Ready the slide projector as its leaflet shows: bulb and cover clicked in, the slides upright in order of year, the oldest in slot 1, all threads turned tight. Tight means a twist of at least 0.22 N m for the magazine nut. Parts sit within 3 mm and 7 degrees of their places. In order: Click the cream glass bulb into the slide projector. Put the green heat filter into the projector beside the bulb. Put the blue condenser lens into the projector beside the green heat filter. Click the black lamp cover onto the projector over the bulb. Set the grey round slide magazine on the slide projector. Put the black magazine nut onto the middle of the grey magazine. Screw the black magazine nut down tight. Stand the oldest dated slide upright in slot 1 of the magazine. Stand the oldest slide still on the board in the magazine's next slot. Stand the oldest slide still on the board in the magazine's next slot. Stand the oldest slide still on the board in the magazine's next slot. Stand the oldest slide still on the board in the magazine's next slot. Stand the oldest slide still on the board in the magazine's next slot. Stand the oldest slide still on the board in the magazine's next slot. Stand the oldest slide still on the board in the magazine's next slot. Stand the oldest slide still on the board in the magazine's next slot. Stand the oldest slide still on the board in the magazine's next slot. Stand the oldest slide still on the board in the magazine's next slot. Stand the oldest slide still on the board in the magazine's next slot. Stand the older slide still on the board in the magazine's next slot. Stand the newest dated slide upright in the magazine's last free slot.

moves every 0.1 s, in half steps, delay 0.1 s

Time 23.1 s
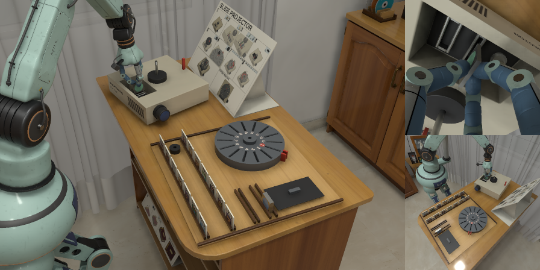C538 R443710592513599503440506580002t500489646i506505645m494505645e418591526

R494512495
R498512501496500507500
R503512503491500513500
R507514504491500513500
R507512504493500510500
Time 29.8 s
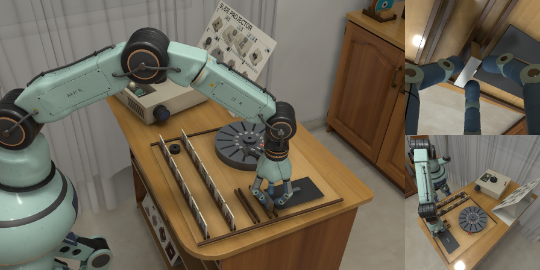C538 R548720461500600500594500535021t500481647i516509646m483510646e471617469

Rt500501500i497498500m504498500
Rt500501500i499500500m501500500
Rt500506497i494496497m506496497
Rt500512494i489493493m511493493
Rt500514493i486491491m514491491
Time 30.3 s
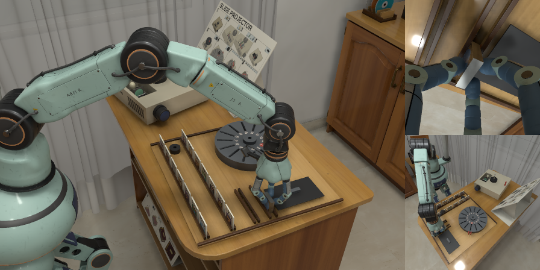C538 R548720461500600500594500535015t500483647i512508646m487508646e472617469

R500500500m511491493
Rt500514493i492491494m507491495
R500496500t500513494i494491496m505491496
R500484500i495491496
R499468502500498500500
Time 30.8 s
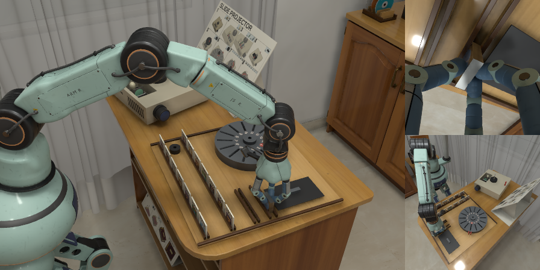C538 R548720461500600500594500535008t500484646i507507644m492507644e471616469

R485450521500492500500
R468440541499484498500t500515492i496490495m504491496
R451450560499474498500
R440468574499468498500
R436482579500466500500t500515493i497490496m503491497
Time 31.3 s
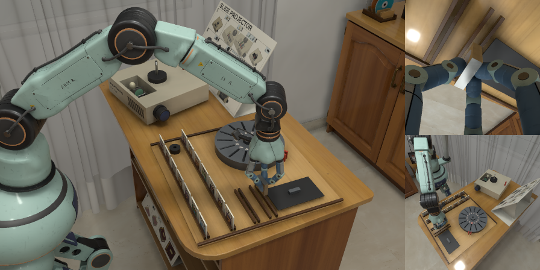C538 R540708471502600499587499549008t500484646i507506644m492506644e461602475

R434488582500466500500
R435490584499466498500
R434490582499466498500i498490496m502490496
R434490582499464498500
R434492582498464501500
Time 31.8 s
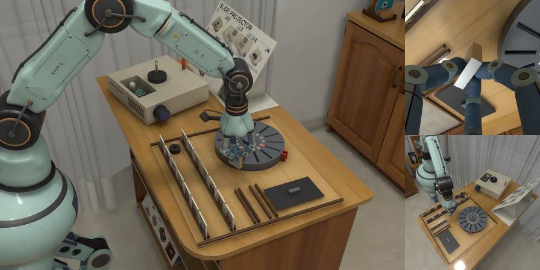C538 R523705493505600499567497574008t500483647i508506643m492506644e448590484

R434492582498466501500t500516492i499490497m501491497
R435492584499466498500t500515493i491493494m509494494
R434492582499466498500
R436490581499464498500
R434490582498464499500
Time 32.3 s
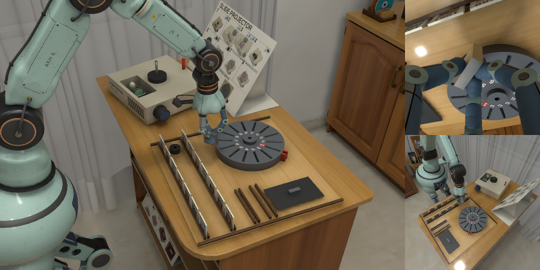C538 R505702515507600499539498592008t500484647i507507643m493507643e437584491

R434492582498466499500
R434492582498466499500
R434492582499466498500i492491494m507491495
R435492584499464498500
R436492581498464499500i492492494m508493494
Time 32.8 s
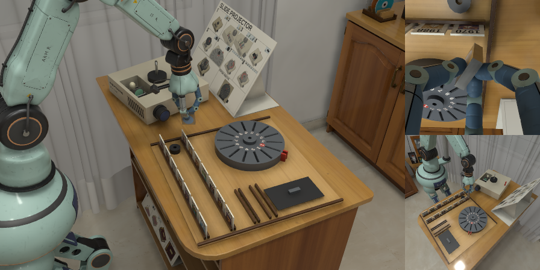C538 R487700537510599500507500600007t500484647i507507643m493507643e428580497

R434492582498466499500
R434492582498466499500
R434492582498466499500
R434492582498466499500
R435492584498466499500
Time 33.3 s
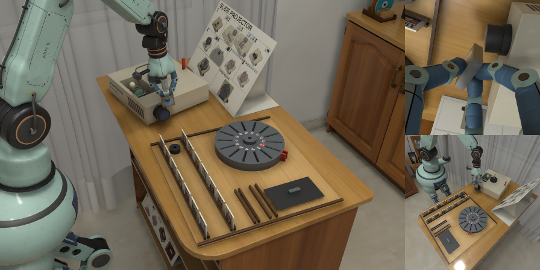C538 R469698559512599500475503597007t500484647i507507643m494507643e422581505

R436494581496466499500
R436498581496466499500
R438506579498466499500
R451534560498474499500
R466556541499482498500
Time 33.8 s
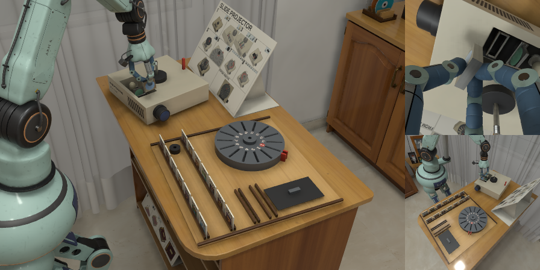C538 R452698581514599500446508584007t500484647i507507643m494507643e419585516

R483556522500490500500
R496542507
R500522500
hold
Rm507492495
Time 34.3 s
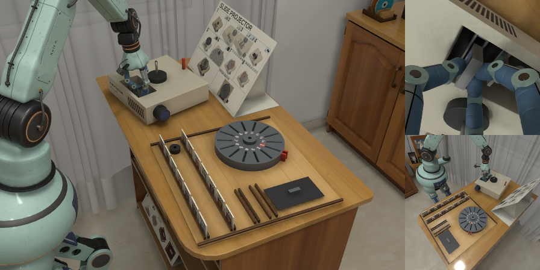C538 R449709585514599500441509580007t500484647i507507643m494507643e420589522

hold
hold
R501506498
R499512496500498500500
R496514495
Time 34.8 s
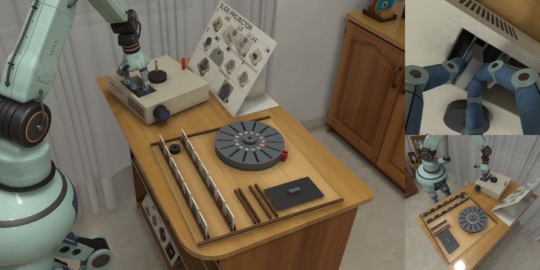C538 R449710584514599500441508580007t500484647i507507643m494507643e420590522

R494512495501500502500
R498512499496500507500
R505514503491500511500
R507516504489500514500
R505516503491500511500
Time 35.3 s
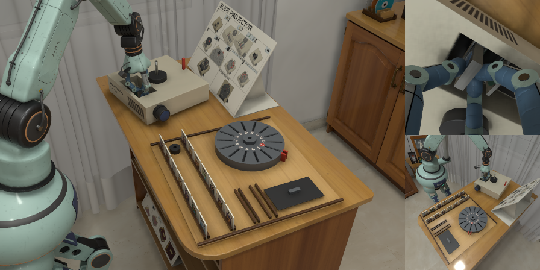C538 R449714584507600496440508580007t500484646i506507643m494507643e423593525

R502508501495500506500
R502502499499500502500
hold
hold
R500498500t500510495i494494496m506494496
Rt500503499i498498499m502498499
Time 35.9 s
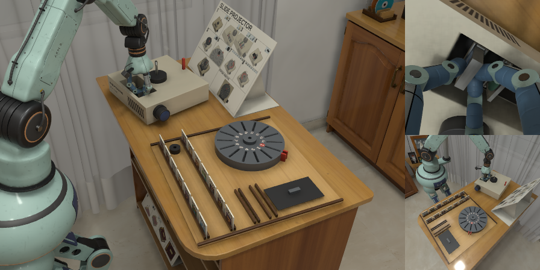C538 R449715584505600494440508579007t500484646i506507643m494507643e424595527

Rt500499500i501501500m499501500
Rt500497500i503502500m497502500
Rt500495500i504502500m495502500
Rt500494500i509502502m491502502
R502496499t500493500i509502503m491502503
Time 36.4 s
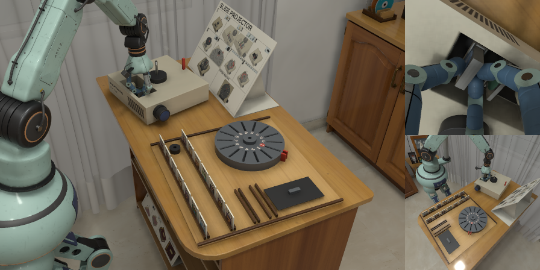C538 R449714585505600494440508579014t500482646i510510643m490510643e423595527

R502492499t500493501
R501480498t500493501i507501502m496501501
R505464494i507501502m496500502
R521448479500502500500t500496501i504500501m498500501
R541442461t500499501i501500500
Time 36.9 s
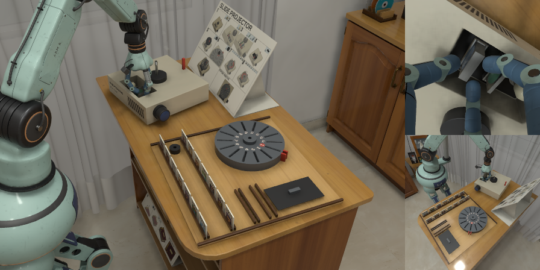C538 R450708584505600494440508580031t500475646i520511647m481511647e423591522

R560458443500504500500t500503501i499500500
R574480431501504502500t500503500
R579494427501504502500
R581500426500506500500
R581502426502506499500t500501500
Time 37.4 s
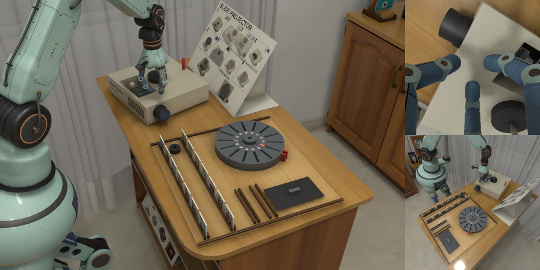C538 R468701567503600495443506582029t500477647i520511647m481511647e428586511

R581504426502506499500
R580504425
R579502427500504500500
R580502425500506500500
R580504425499506498500
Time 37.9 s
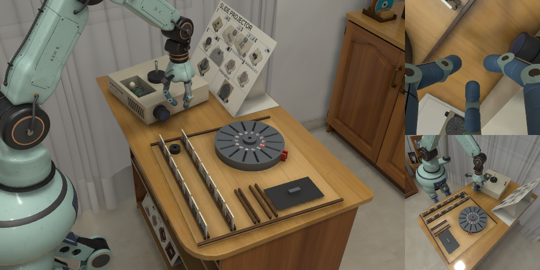C538 R490702547502600496447504585029t500478647i519511647m481511647e436587503

R580504425499506498500
R581502426500506500500
R581502426
R580504425500504500500
R580504425500506500500
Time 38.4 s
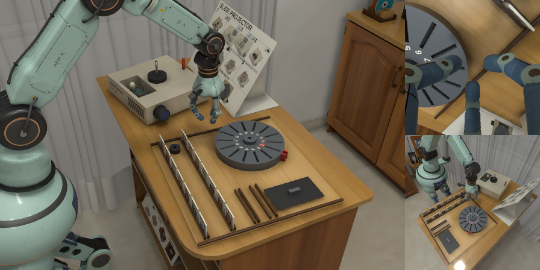C538 R512703527502600497451503587029t500478647i519511647m481511647e447592497

R580502425500506500500
R581504426500506500500
R581504426501506498500
R580504425501504498500
R578502425500504500500
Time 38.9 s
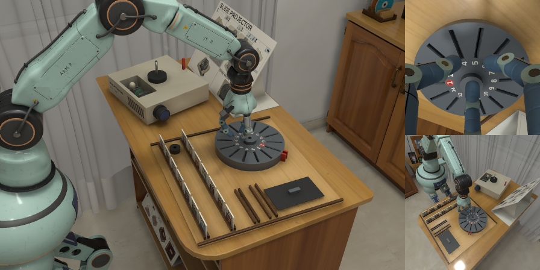C538 R534704507501600498456502590029t500478647i519511647m481511647e459602489

R579504427500506500500
R581504426500506500500
R582506424500506500500
R579508427
R569512436501504498500
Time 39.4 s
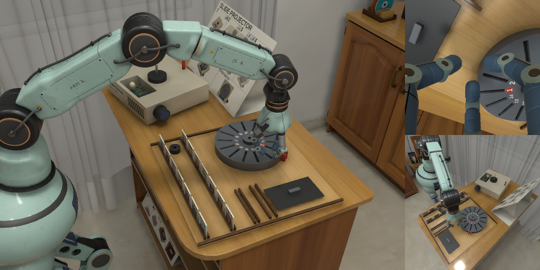C538 R555705487499600499460501592029t500478647i519511647m481511647e473621479

R561514445501504498500
R551516454500504500500
R537520468
R518522482e516624483
R505512496e504570493
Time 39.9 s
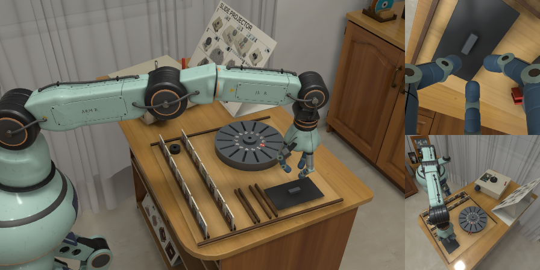C538 R569709474499600499462500593029t500478647i519511647m481511647e482654472

R501504502e499526498
R501500502e498504499
Re498502499
hold
hold
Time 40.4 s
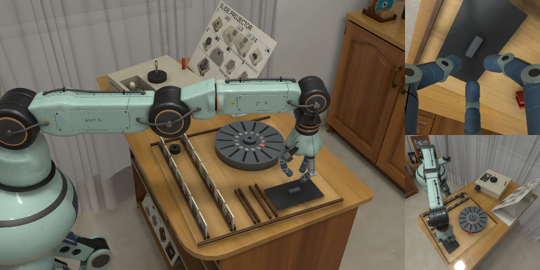C538 R569710474500600499462501593029t500478647i519511647m481511647e483657472

R501512502e491440505
R496522501
R492532502
R492552502
R494558502
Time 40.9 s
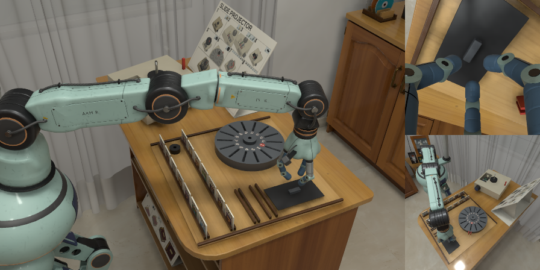C538 R568716474500600499462500593029t500478647i519511647m481511647e481646473

R496544501
R500528500t500506500i495497500m505497500
R502514499
Rt500506500i495497500m505497500
Rt500501499
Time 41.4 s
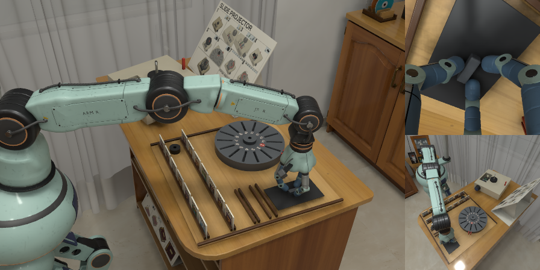C538 R567725474500600499462500593020t500482647i516509647m485509647e482647473

Rt500506497i494496496m506496496
Rt500510495i488493493m512493493
Rt500514493i485491490m515491490
Ri488492493m512491493
Rt500514494i492492495m508491495
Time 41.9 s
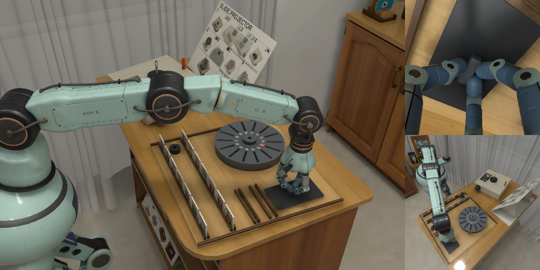C538 R567725474500600499462501593008t500484646i508507643m493507643e482647473

Rt500512494i491492494m509492494
hold
R500490500
R498474501
R487456512500504500500
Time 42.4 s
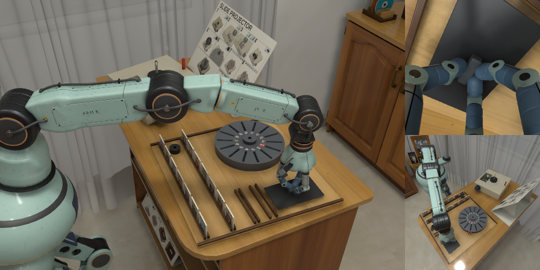C538 R567722474500600499462501593008t500485646i507508643m493508644e481646473

R465442531500512500500
R444440550500516500500
R428452559500520500500
R422466567500522500500
R418474570501524502500
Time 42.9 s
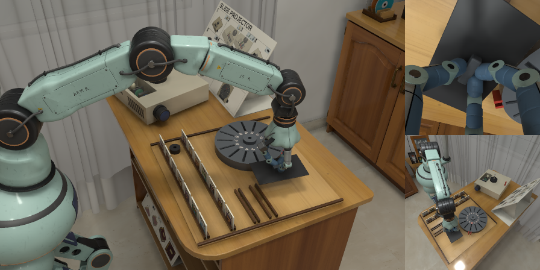C538 R552709487501600499477501597008t500485646i507507643m493507644e470616481

R416478570501524502500
R416480570501524502500
R417480572501524502500
R417482572501524502500
R418482570501522502500
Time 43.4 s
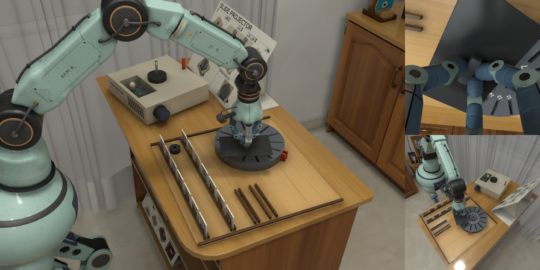C538 R529704507501600499500501600008t500485646i507507643m493507644e455598489

R418480570501522502500
R418480570501524502500
R418480570501524502500
R419480572501524502500
R419480572501524502500
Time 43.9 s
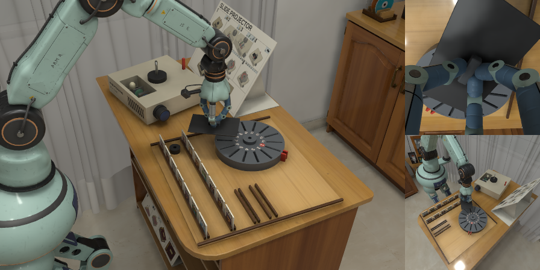C538 R507699525500600499522501598008t500485646i507507643m493507644e441587495

R419480572502524501500
R418480570502522501500
R419480572501522502500
R419480574501524502500
R422480575501524502500
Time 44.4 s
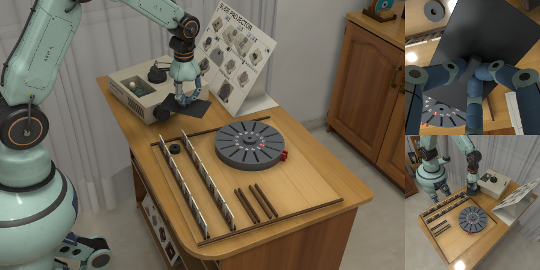C538 R485693544500600499543501590008t500485646i507507643m493507644e429581499

R422480575501524502500
R422480577500524500500
R425480580502524499500
R430480581502524501500
R432480582501524502500
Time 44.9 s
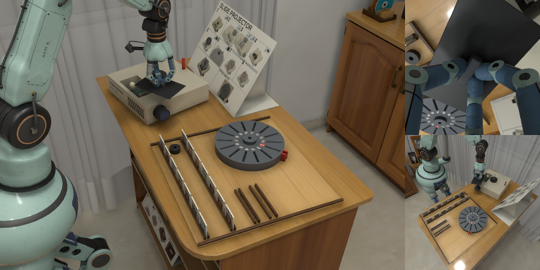C538 R464688565501600499562500578008t500485646i507507643m493507644e422580504

R435482586501522502500
R436482589502522501500
R438492589502524501500
R440504586501524502500
R453534568501518502500
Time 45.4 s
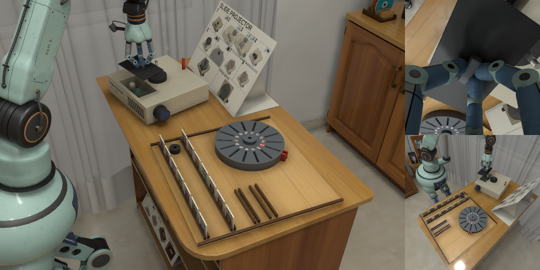C538 R446685589500600499578501563008t500485646i507507643m493507644e418585516

R477572534
R496584507502502499500
R502564499
R502538499
hold
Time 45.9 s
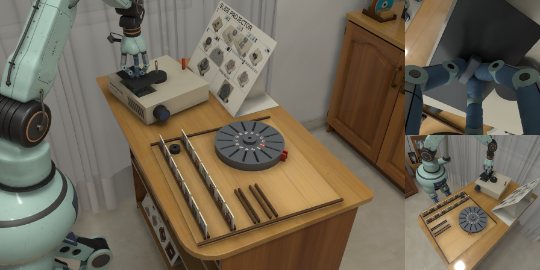C538 R443701593500600499580501560008t500485646i507507643m493507643e420591525

R499502498
hold
hold
R504514501496500507500
R508528500494498514500
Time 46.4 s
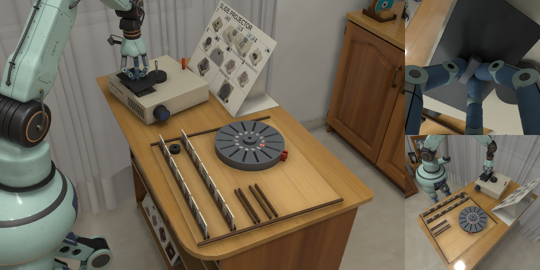C538 R443703593498600498580503560008t500485646i507507643m493507643e421592525

R508534500495498510500
R504530499
R499528498
R500526500
R500526500
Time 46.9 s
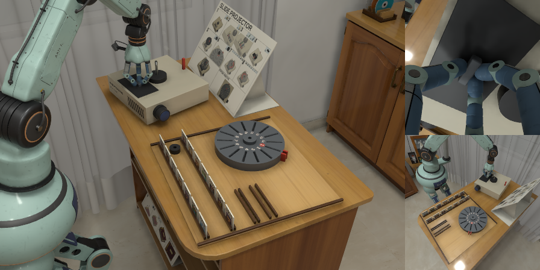C538 R444709593493600496579508560008t500485645i507508643m494508643e424596529

R500522500
R500514500
R500506500500500500500
R500498500
R500490500
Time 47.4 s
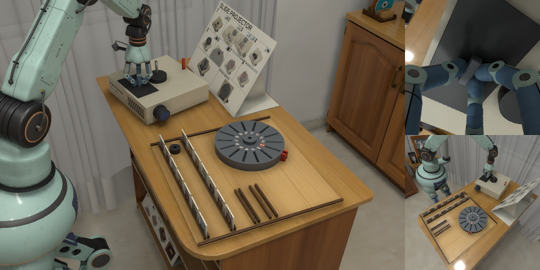C538 R444709593493600496579508560008t500485645i506508643m494508643e424596529

R500490500
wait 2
R500492500t500506497i496496497m504496497
R500490500t500500499i500500501m500501500
Rt500498500i502501500m498501500
Rt500496500i504502500m496502500
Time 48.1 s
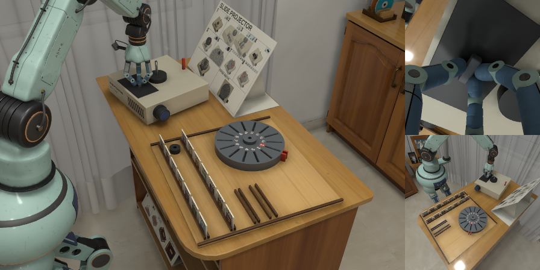C538 R444707593493600496579508560010t500483646i507508644m493508644e423596528

R499498498t500496500m496502500
R499494498i506502501m494502501
R501480498t500498500i507502502m493501502
R507468496500502500500i507501502m493501502
R531462478499512498500t500499501i505501502m495501502
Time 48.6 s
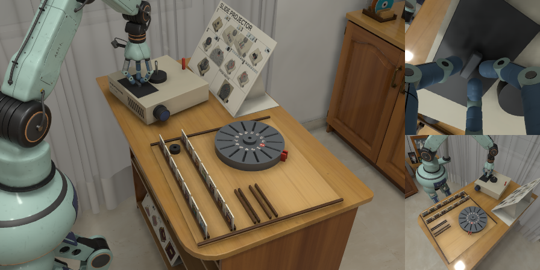C538 R445704593493600496580508560022t500479646i514511645m485510645e423594526

R559464458499522498500t500493501i509503502m491504502
R577476442498528499500t500482500i518509501m482509501
R586490437498530499500t500481500i518510500m482509500
R588502437499530496500
R586506437499530496500
